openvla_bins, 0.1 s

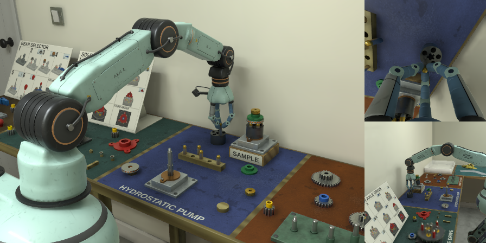R 139 9 1487, 4 92 38, 72 -29 63, 7, tips 0 -13 146, 9 6 146, -10 6 146. Base. Camera 657, -3 -93 -38

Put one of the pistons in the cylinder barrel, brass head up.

128 134 130 128 128 128 0 128 128 128 128 128 128 128 128 128 128 128 128
